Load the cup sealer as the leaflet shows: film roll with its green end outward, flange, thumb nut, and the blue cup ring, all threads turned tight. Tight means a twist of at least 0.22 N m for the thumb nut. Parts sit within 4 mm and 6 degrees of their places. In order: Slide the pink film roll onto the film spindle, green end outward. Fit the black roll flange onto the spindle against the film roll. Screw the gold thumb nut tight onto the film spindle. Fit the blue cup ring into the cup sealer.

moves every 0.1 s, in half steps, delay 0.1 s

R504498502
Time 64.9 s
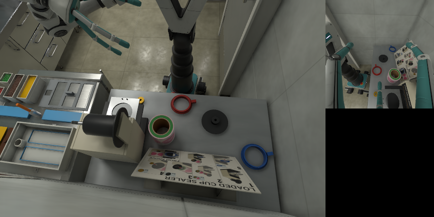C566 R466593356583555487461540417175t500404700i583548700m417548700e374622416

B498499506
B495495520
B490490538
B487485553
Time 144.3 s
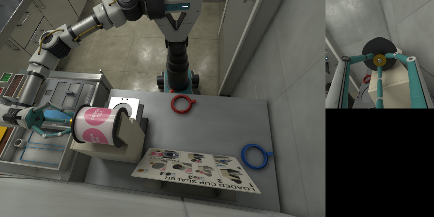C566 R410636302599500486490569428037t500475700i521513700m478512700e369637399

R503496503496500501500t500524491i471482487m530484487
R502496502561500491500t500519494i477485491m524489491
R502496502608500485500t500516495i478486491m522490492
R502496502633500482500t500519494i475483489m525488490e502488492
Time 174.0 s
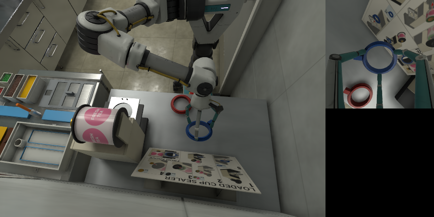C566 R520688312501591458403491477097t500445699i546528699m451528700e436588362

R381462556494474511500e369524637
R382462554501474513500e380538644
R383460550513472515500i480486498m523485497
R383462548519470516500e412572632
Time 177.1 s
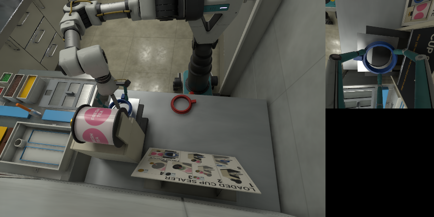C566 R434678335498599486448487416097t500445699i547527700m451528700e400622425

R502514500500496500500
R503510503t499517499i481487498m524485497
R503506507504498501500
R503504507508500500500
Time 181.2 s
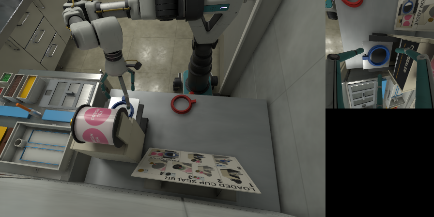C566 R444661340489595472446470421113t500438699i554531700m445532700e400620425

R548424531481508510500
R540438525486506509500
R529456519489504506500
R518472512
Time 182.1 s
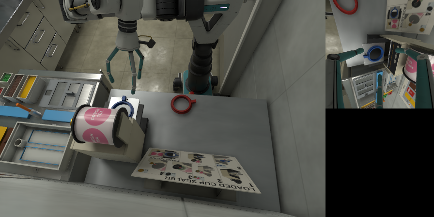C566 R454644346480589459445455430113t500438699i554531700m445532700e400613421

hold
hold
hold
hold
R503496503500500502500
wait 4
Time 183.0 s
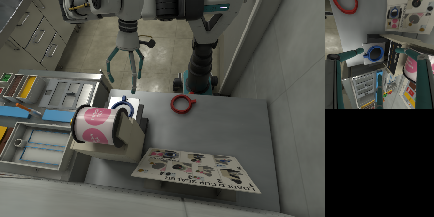C566 R454644346479589459445455430113t500438699i554531700m445532700e400613420

hold
hold
hold
hold
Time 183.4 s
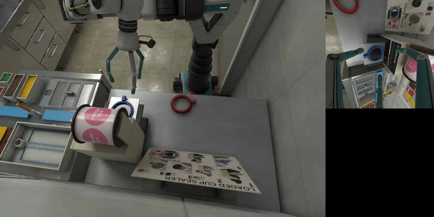C566 R454644346479589459445455430113t500438699i554531700m445532700e400613420

done
